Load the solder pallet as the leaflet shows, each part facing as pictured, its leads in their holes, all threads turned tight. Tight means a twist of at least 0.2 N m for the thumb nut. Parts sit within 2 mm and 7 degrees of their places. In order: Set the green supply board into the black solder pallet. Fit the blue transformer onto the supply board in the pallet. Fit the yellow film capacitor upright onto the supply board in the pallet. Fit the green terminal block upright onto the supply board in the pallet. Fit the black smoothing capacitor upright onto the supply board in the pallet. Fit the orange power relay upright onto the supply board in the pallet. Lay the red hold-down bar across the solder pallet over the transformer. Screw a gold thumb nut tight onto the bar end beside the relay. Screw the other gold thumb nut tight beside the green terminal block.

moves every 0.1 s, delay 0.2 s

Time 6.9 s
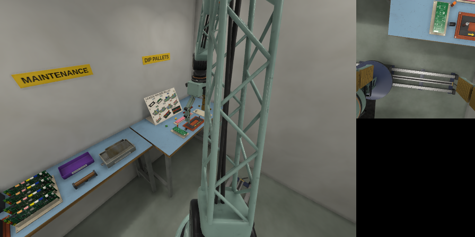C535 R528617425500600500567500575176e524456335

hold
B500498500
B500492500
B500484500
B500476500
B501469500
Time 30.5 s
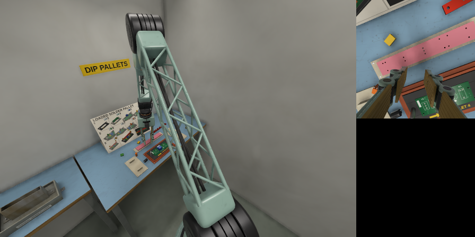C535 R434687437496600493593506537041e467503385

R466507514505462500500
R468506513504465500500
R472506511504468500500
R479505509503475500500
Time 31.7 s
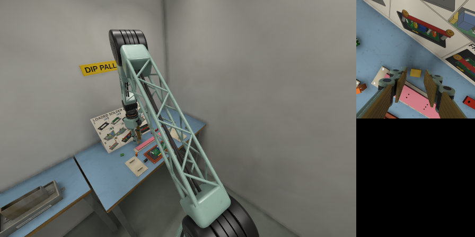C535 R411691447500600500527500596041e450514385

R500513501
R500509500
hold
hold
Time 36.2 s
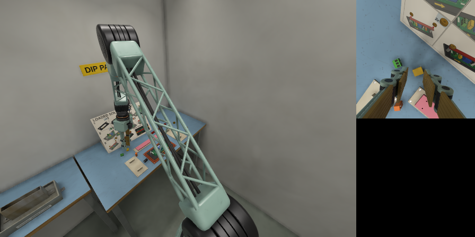C535 R394687426490598485528517595037e444510378

R503498501481538503500
R502498500480538503500
R502500501478537503500
R502500501477536503500
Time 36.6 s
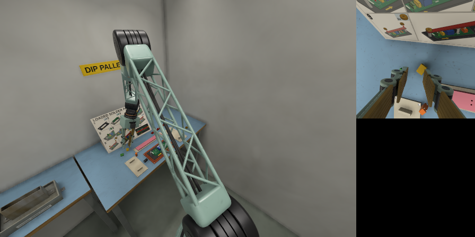C535 R395685427474592472572538558037e453514387

R502500502476536503500
R503501501475535503500
R503502501474534503500
R502502501473533503500
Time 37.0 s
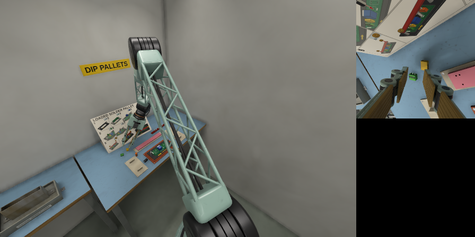C535 R396685427453580463587550498037e462520397

R502504501472532503500
R502506501471532503500
R503507500471531503500
R503508501471528503500
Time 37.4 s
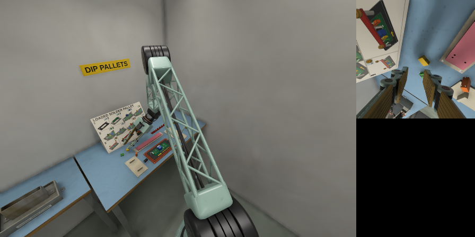C535 R396687428433564462570539441037e472528406

R503509501473524504500
R502508501478518503500
R501505500485512503500
R500503500492506502500
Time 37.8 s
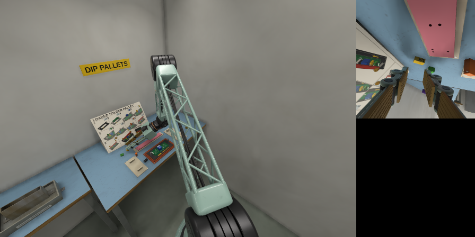C535 R398690428417547469539509408037e479538414

hold
R500500500500500500500
hold
R500501500
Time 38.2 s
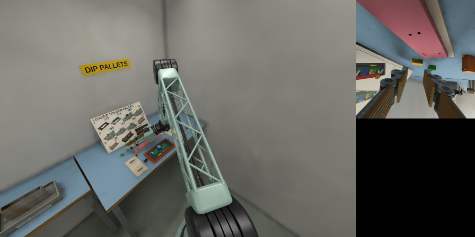C535 R398691428414542471531500405037e481543417

R500507499500500500500
R500513499
R500514500500501500500
R500510500
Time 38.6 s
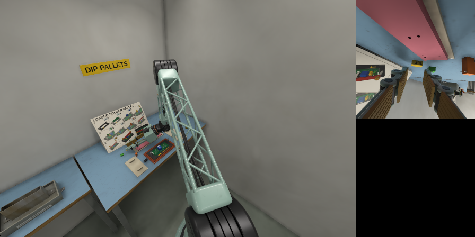C535 R398693428414542472531500405037e481544417

R500505500
hold
hold
R500501501500500499490
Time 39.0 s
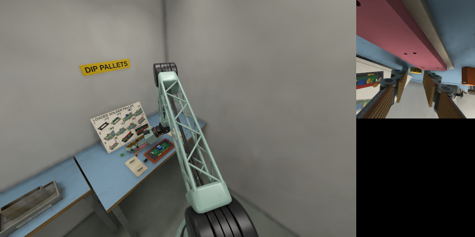C535 R398696428414542472531500405037e480548419

R500501501500500500490
R500501500500500500490
R500501500500500500489
hold
R500501500
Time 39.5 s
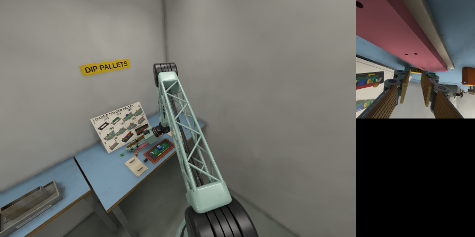C535 R398696428414542472531500405026e480548419

R500495500500500499500
R500485500500500499496
R502470499500499497500
R506459498501496493500
R511462496501491487500
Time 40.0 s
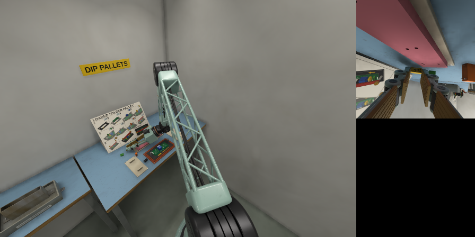C535 R398693428414542472531500405025e481545417

R517478495501487480500
R521492495501484475500
R524497495503485472500
R524499496506486470500
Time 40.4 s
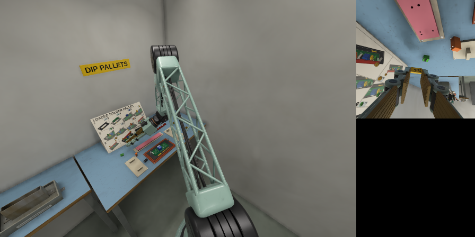C535 R402680426425556465539495408025e481525407

R524499496509487470500
R524500496511488470500
R524499495513489470500
R523499496516490471500
